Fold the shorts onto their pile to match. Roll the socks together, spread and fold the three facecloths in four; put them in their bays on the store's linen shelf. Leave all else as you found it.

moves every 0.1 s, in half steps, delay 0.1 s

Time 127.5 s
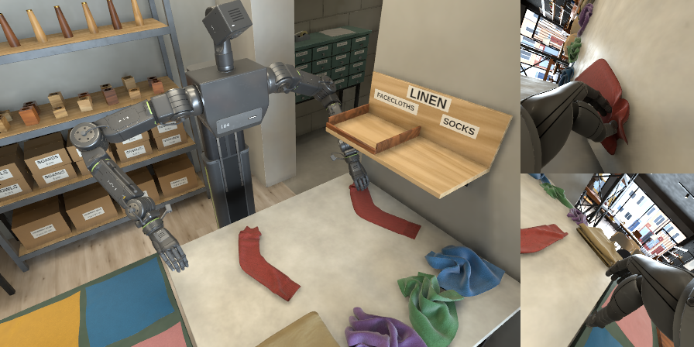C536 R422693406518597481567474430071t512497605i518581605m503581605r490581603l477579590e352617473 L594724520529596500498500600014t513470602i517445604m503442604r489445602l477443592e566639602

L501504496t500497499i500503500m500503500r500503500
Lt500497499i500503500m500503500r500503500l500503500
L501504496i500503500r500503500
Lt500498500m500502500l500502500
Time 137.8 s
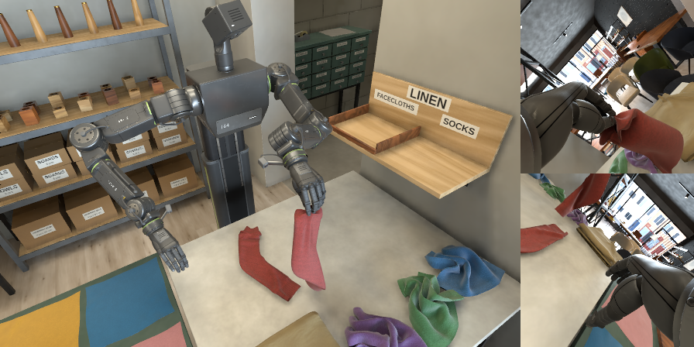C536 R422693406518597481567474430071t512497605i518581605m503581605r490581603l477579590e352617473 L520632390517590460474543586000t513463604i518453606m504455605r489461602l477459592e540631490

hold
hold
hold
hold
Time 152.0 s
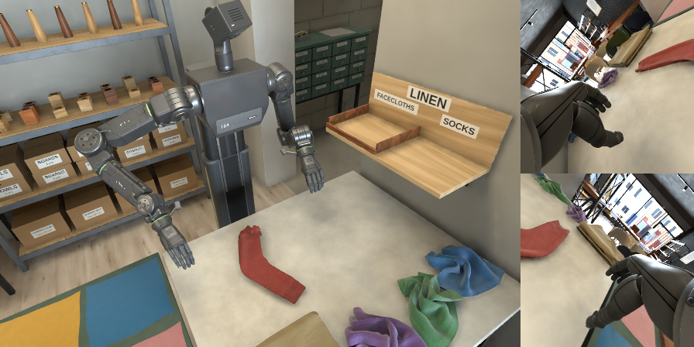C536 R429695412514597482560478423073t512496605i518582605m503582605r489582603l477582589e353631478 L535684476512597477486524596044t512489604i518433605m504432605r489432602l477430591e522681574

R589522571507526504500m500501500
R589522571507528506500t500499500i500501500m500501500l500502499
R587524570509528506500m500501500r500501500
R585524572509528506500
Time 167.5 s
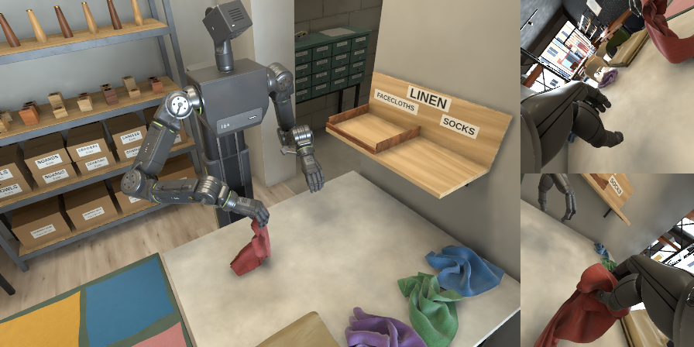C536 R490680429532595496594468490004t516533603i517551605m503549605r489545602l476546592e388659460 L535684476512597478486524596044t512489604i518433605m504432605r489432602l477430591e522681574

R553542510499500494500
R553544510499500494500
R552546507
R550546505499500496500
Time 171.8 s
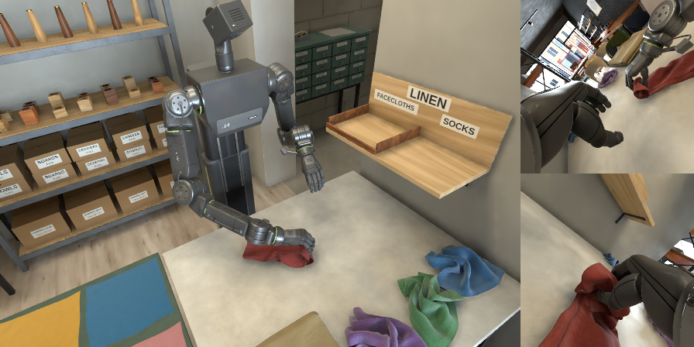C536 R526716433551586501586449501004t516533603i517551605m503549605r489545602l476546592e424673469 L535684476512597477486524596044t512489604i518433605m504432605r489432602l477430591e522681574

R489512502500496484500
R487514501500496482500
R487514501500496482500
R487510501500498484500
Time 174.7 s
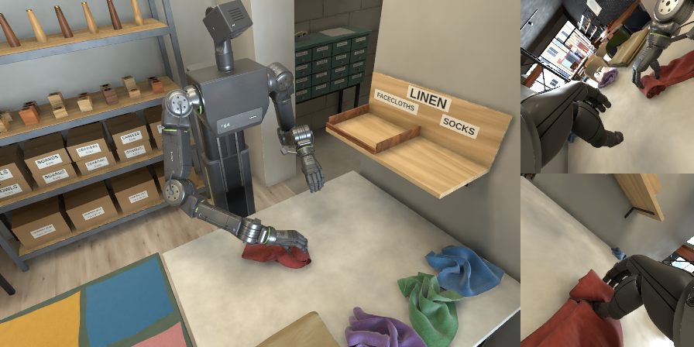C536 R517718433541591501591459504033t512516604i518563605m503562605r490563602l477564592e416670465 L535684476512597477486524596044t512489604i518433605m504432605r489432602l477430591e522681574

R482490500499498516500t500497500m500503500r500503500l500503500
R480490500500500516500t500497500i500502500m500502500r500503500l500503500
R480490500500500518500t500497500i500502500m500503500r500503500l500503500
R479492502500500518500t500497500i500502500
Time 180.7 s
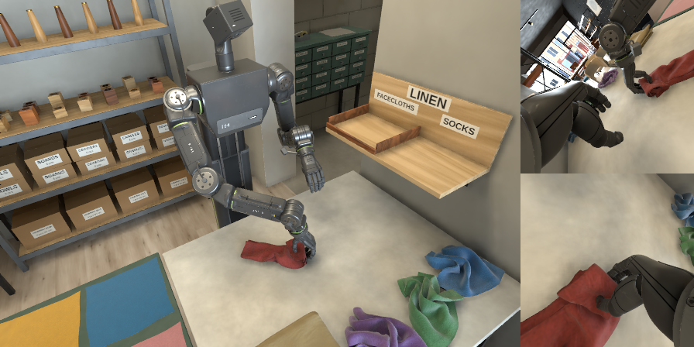C536 R518721432462593497592538508020t513527602i518557604m503562604r490559602l477561592e446654453 L535684476512597477486524596044t512489604i518433605m504432605r489432602l477430591e522681574

R490498500t500504500r500497500l500497500
R492498500498500498500t500504499i499496499m500497500r500497500l500497500
R492498500t500504499m500497500r500497500l500497500
R492496500499500496500t500504499i500496499m500497500r500497500
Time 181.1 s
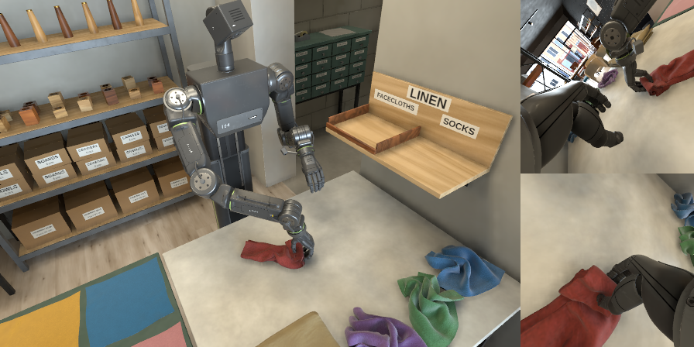C536 R517721431463593497593537507014t513529602i517555604m503558604r489556603l476557592e444655452 L535684476512597477486524596044t512489604i518433605m504432605r489432602l477430591e522681574

R492494500501500496500
R494494501501500496500t500504499i500496500r500498500l500498500
R494494501501500496500t500505499m500499500r500498500
Ri500496499m500498500
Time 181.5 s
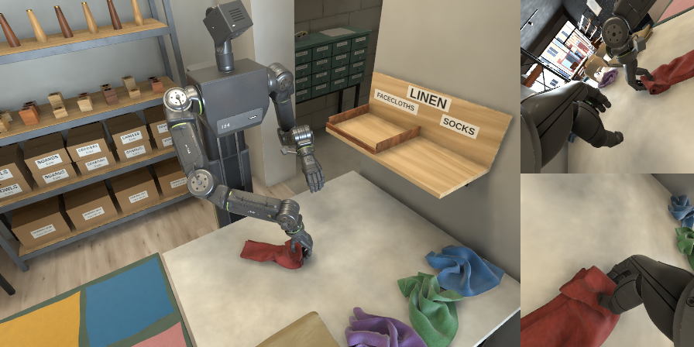C536 R516720431465594497593535507013t513530602i517554605m503556604r489554603l476554592e442655452 L535684476512597477486524596044t512489604i518433605m504432605r489432602l477430591e522681574

Ri500495499r500498499l501499500
Rt501506499m500498500r500498499l501498500
Rr500498500
Ri500495499m500498500r500498500
Rt500507498i500494499r500497500l500499500
Rm500498500l500498500
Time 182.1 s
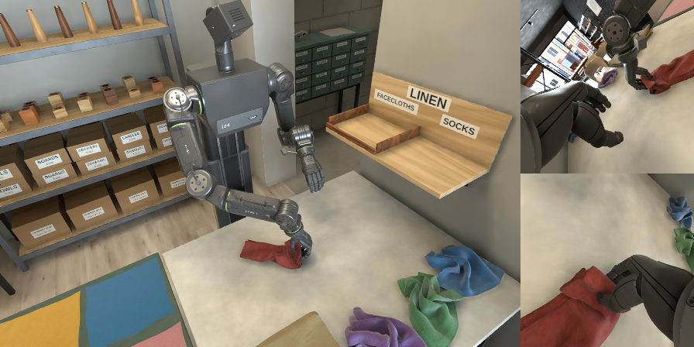C536 R516720431466594497594534507010t513530603i518553605m503554605r489551603l477551592e441655452 L535684476512597477486524596044t512489604i518433605m504432605r489432602l477430591e522681574

Ri499493498m500498499r500497500
Rt500508497m500498499
hold
Rm500498500
hold
R498498502501502496500
R495494503500502490500
R491488502502502482500
R487482501502502474500
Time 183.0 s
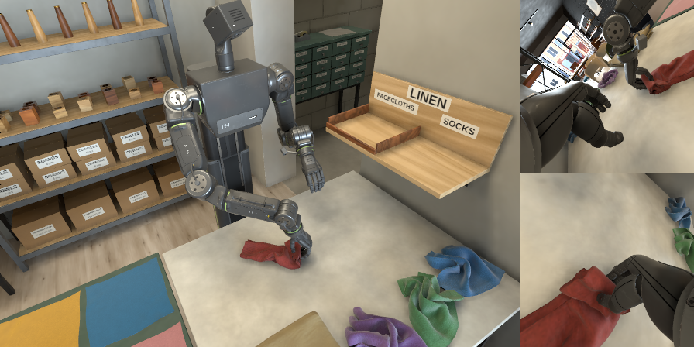C536 R516720431468595498595532507010t513530603i517553605m503553605r489550603l477550592e438656452 L535684476512597477486524596044t512489604i518433605m504432605r489432602l477430591e522681574

R485480501501504467500
R483480502501504466500
R483482502501506466500
R483486502501506466500
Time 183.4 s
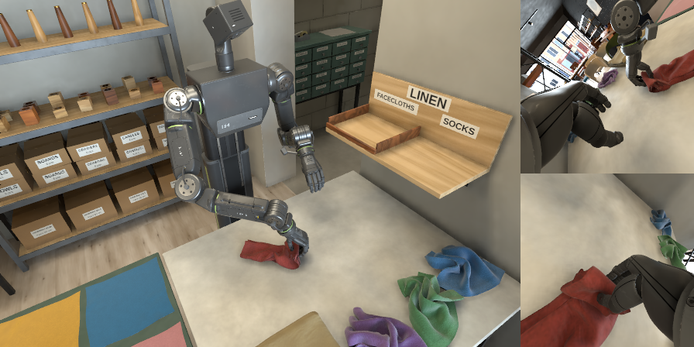C536 R515717431485599499599515505009t513530603i517553605m503553605r489550603l477550592e428659452 L535684476512597477486524596044t512489604i518433605m504432605r489432602l477430591e522681574

R483490502501506466500
R481492504499506465500
R481492504500506463500
R481494504500506463500
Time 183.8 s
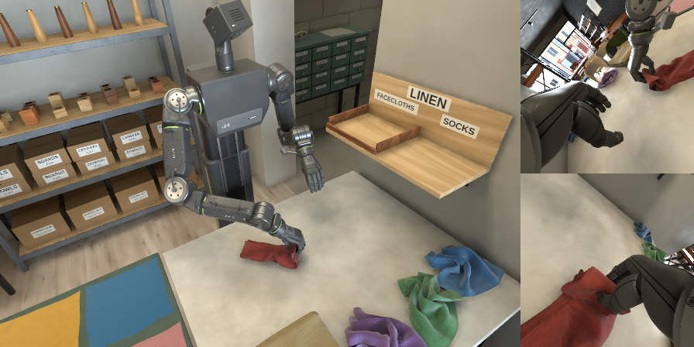C536 R513715432504600500600496502009t513531603i517553605m503553605r489550603l477550592e417662454 L535684476512597477486524596044t512489604i518433605m504432605r489432602l477430591e522681574

R479496504502506464500
R479498504501506466500
R478498505499506465500
R480498506499506465500
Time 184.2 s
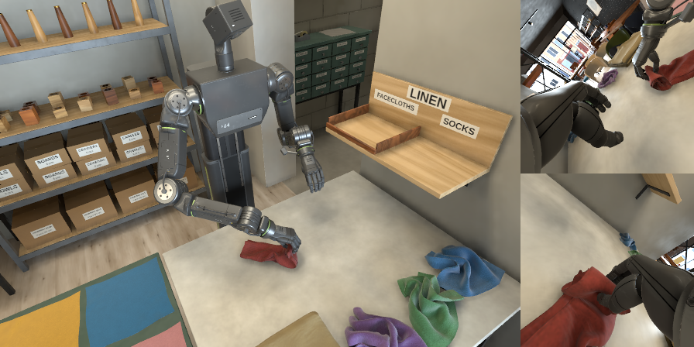C536 R510715432524597500597476499009t513531603i517553605m503553605r489550603l477550592e409665458 L535684476512597477486524596044t512489604i518433605m504432605r489432602l477430591e522681574

R480500506498506465500
R480502508498506465500
R480506506498506465500
R480510508499508465500
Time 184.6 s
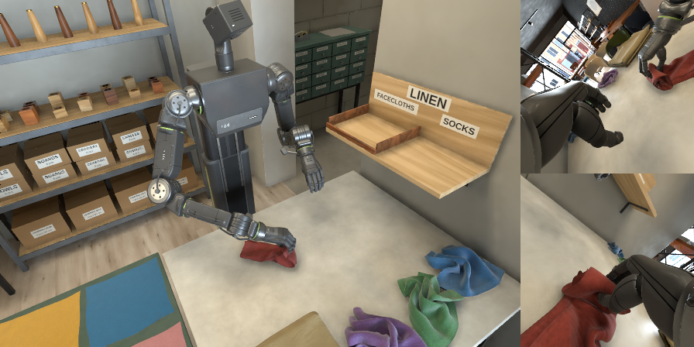C536 R508714433540592498592460497009t513531603i517553605m503553605r489550603l477550592e404666462 L535684476512597477486524596044t512489604i518433605m504432605r489432602l477430591e522681574

R482512506498508465500
R482512508498508465500
R482512506497506469500
R484510507497506475500
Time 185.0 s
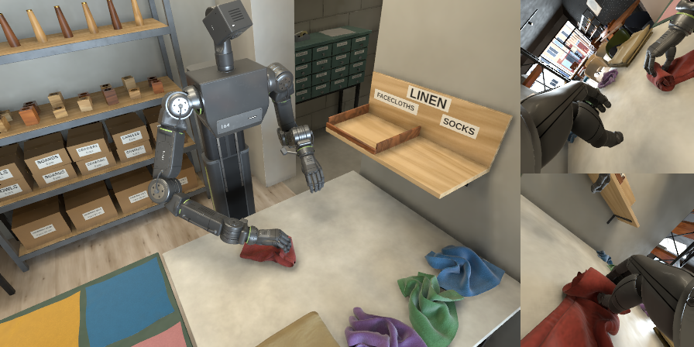C536 R506716434559581496581441493009t513531603i517553605m503553605r489550603l477550592e402674475 L535684476512597477486524596044t512489604i518433605m504432605r489432602l477430591e522682574

R489508504498504481500
Rt501507498
hold
hold
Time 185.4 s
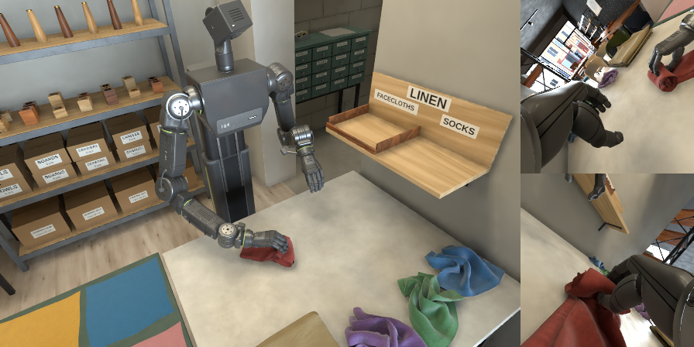C536 R504717434566575494574434492009t513531603i517553605m503553605r489550603l477550592e403677481 L535684476512597477486524596044t512489604i518433605m504432605r489432602l477430591e522682574

hold
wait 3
R495500503499500504500
R489500504500500508500
R485498503500500510500t500504499i500495499m500499500r500500499l500501500
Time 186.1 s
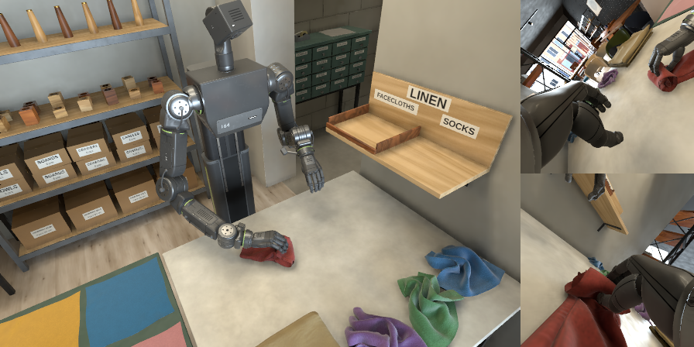C536 R504717434566575494575434492009t513531603i517553605m503553605r489550603l477550592e403677480 L535684476512597477486524596044t512489604i518433605m504432605r489432602l477430591e522682574

R483498504499500512500t500497501i501500500m500502500r500504499l500505500
R483498502499500512500t500489501i501506500m500506500r501508499l499510500
R483500504501500513500t500493501i500502500m500502500r501505500l500506500
R483500502501500515500t500489500i500507500m500506500r500508500l500508500e473474465
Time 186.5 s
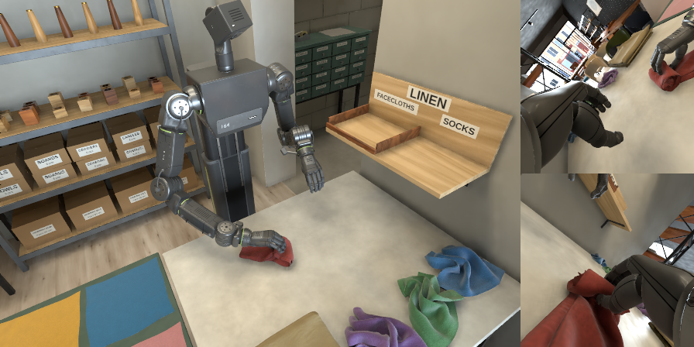C536 R502717435561579494578438492015t513527604i518555605m503555605r489554602l477555592e399675478 L535684476512597477486524596044t512489604i518433605m504432605r489432602l477430591e522682574

R485498505502500517500t500496500i500502500m500502500r500503500l500503500e470468459
R485500505502500519500t500493500i500506500m500506500r500507500l500507500e471464453
R485498505502500519500t500498500i500502500m500502500r500502500l500502500e474462451
R483498504502502519500t500495500i500506500m500506500r500506500l500505500e476460450
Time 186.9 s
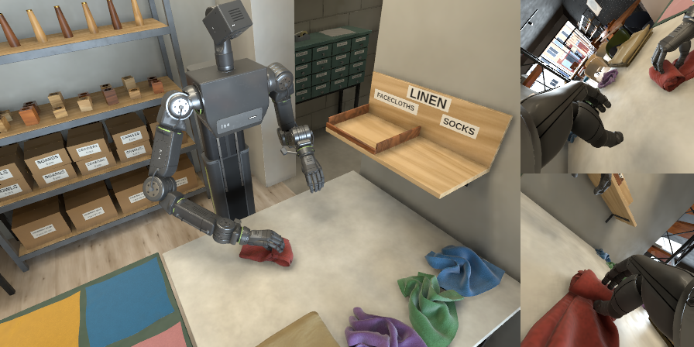C536 R499718435554584494583446492029t513518604i518560605m503560605r490561602l477562592e395671473 L535684476512597477486524596044t512489604i518433605m504432605r489432602l477430591e522681574

R483498504502502517500t500498500i500502500m500502500r500502500l500502500e480458451
R482498506502502517500t500495500i500505500m500505500r500505500l500505500
R485500505502500517500
R489498504501500513500e493476476
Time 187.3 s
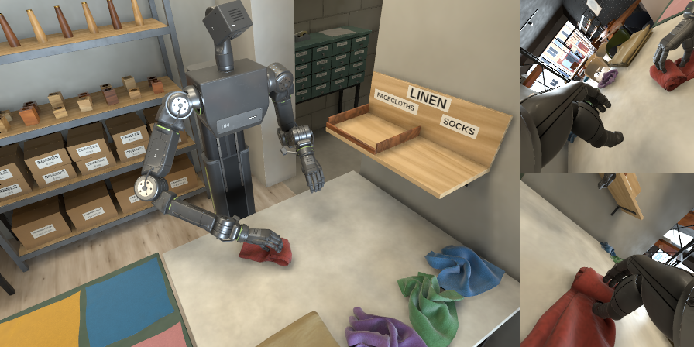C536 R496718436544589495589455490040t513513604i518566605m503566605r490566602l477568592e391663464 L535684476512597477486524596044t512489604i518433605m504432605r489432602l477430591e522681574

Re497486485
R498498502
hold
hold
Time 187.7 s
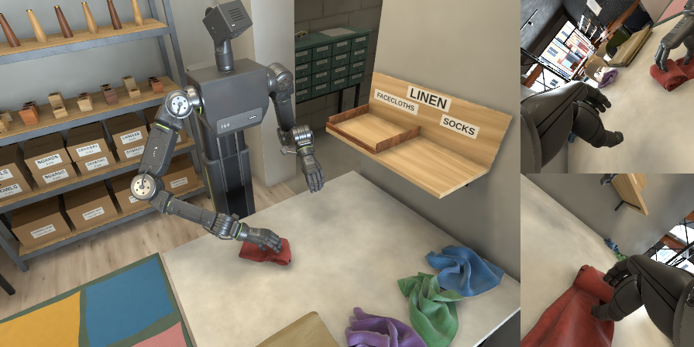C536 R494718436540591495591459490044t513511604i518568605m503568605r490568602l477569592e390661462 L535684476512597478486524596044t512489604i518433605m504432605r489432602l477430591e522681574

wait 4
R495498505501500506500t500498500i500502500m500501500r500502500l500502500
R489498506501502513500m500502500l500503500
R482498506502502517500t500497500i500503500m500503500r500503500
R480498506502502517500l500502500
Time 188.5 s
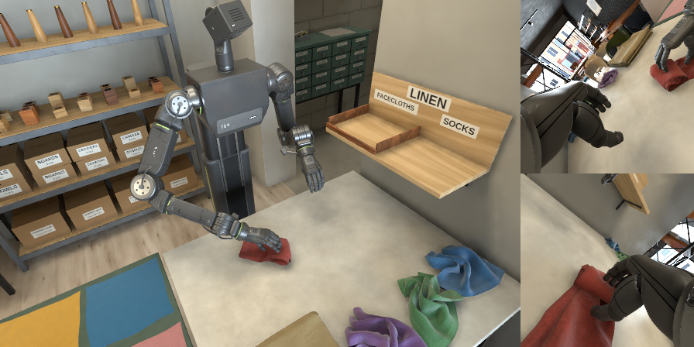C536 R493718436537593496592463489047t513510604i518569605m503569605r490569602l476572592e390661462 L535684476512597477486524596044t512489604i518433605m504432605r489432602l477430591e522681574

R480496506502502517500t500497500i500502500m500502500r500503500l500502500
R480496506502502519500i500502500m500502500
R480498506502502519500t500497500i500503500m500503500r500503500l501502500
R478498505502502519500i500502500
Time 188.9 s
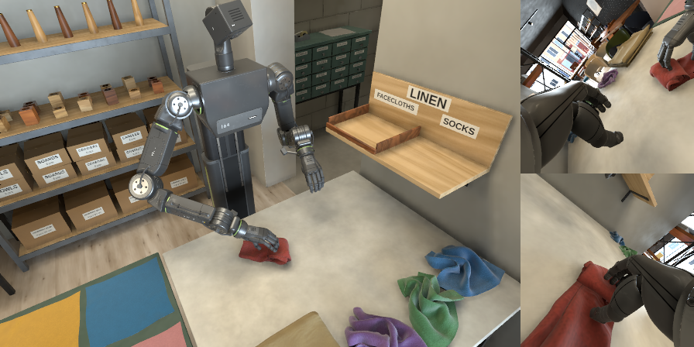C536 R490718437528596497595472488052t512507604i518572605m503572605r490573602l476574592e388661463 L535684476512597477486524596044t512489604i518433605m504432605r489432602l477430591e522681574

R478498505502502517500t500498500i500502500r500502500l500502499
R478496505503502515500t500498500i500502500m501502500r500502500
R480496506501502515500t500498500l500503499
R480496506501502513500t500498500i500502500m500502500r500502500
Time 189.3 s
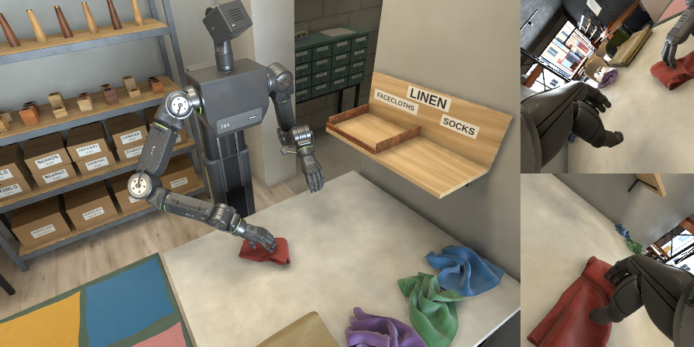C536 R486718438519598498597481487057t512504604i518575605m503575605r490575602l477574592e387661463 L535684476512597477486524596044t512489604i518433605m504432605r489432602l477430591e522681574

R480498506501502513500t500498500
R480496508501502513500t500498500i500502500m500502500r500502500l500503499
R480496508501500513500t500498500
R482496508501500513500
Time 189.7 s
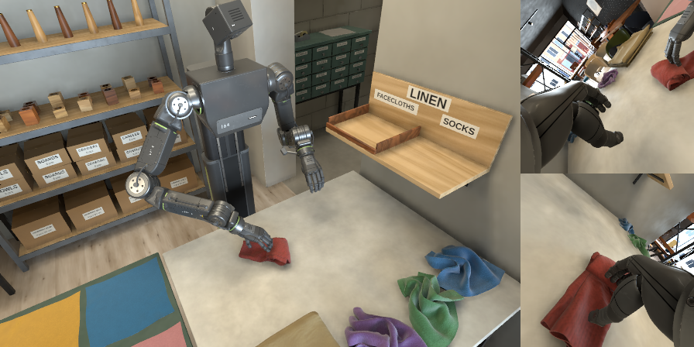C536 R483717438512599498598488485062t512502604i518577605m503577605r489577602l477578590e386660463 L535684476512597477486524596044t512489604i518433605m504432605r489432602l477430591e522681574

R487496505
hold
hold
hold
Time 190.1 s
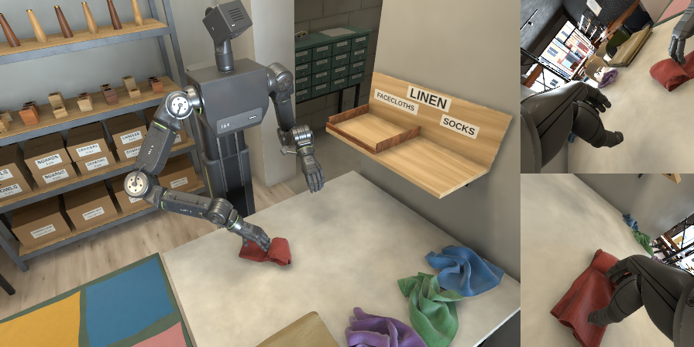C536 R481717439507600499599493485063t512501604i518577605m504577605r489578602l477579590e385659463 L535684476512597477486524596044t512489604i518433605m504432605r489432602l477430591e522681574

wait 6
R507488495501500504500
R515478489502498509500t500501500i500499500m500499500r500499500l500499500
R528468484503498515500
R538466484504498521500
